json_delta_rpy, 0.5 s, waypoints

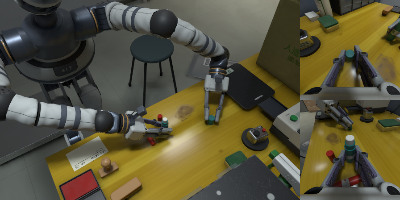R 488 194 786, 25 82 -51, 96 -29 0, 23. L 534 374 781, 60 -57 -56, -69 -73 0, 23. Camera 892 -90 1516, -56 33 -76, 52 85 -3

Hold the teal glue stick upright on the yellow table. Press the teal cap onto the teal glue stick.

{"right": {"position": {"x": 0.0, "y": 0.0, "z": -0.2}, "grip": 0.00}, "left": {"position": {"x": -6.7, "y": -22.7, "z": 68.9}, "rotation": {"roll": 0.1, "pitch": -0.1, "yaw": -3.5}, "grip": 0.00}}
